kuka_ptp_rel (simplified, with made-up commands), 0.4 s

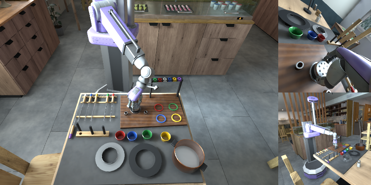R joints -46 70 79 -40 -68 95, 519 327 68, 1 0 -100, 82 -57 1, 47, tips 15 15 122, 25 76 123, 6 77 123, -8 29 64, -17 31 57. Torso joints 697. Base. Camera 1129 448 841, -68 -11 -72, -19 98 3

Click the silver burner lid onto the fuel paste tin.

PTP_REL {A1 0.04, A2 -0.12, A3 0.6, A4 -0.03, A5 0.12, A6 0.05}
GRIP(32.2)
